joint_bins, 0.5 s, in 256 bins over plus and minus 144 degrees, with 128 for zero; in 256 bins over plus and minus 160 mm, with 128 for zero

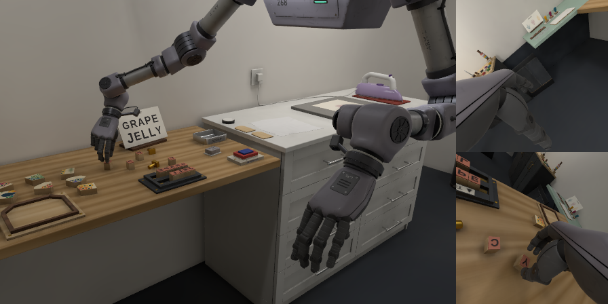R joints 7 46 48 91 -60 -101, 372 -595 50, 11 -10 -99, 66 75 0, 37, tips 15 21 124, 23 73 126, 5 72 125, -11 40 66, -27 38 59. L joints -26 17 125 9 -61 11, 346 327 166, 0 0 -100, -100 0 0, 96, tips 15 12 123, 26 -105 124, 5 -106 125, -16 -106 122, -40 -102 103. Torso joints 647. Base. Camera 830 673 544, -58 -74 -35, -79 61 1

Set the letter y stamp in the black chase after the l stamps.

135 126 117 127 126 121 66 128 132 128 127 121 128 128 124 128 128 128 128 128 128 128 128 128 128 128 128 128 255 128 128 128 128 128 128 128 128 128 128 128 128 128 128 128 128 128 128 128
